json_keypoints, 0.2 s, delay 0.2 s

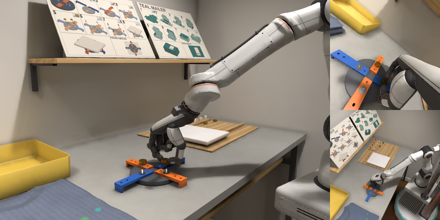R 437 420 26, -1 0 -100, 97 23 -1, 12, tips 24 42 154, 25 88 156, 9 63 99, -14 59 88, -31 58 79. Base. Camera -263 913 358, 81 -56 -18, -57 -82 0
{"arm": {"points": [438.0, 420.6, 145.6, 421.8, 416.6, 25.7, 453.0, 423.8, 25.5], "thumb": [23.5, 42.2, 154.5], "index": [25.2, 88.0, 155.6], "middle": [9.1, 62.9, 99.1], "ring": [-14.3, 59.1, 88.4], "little": [-31.0, 57.7, 79.0]}, "base": [0.0, 0.0, 0.000]}

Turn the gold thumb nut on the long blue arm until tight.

{"arm": {"points": [438.1, 420.9, 145.8, 424.8, 417.4, 25.9, 450.3, 423.4, 25.8], "thumb": [7.9, 46.6, 154.4], "index": [40.2, 83.5, 155.7], "middle": [9.1, 62.9, 98.8], "ring": [-14.4, 59.1, 88.2], "little": [-30.5, 57.8, 78.9]}, "base": [0.0, 0.1, 0.000]}
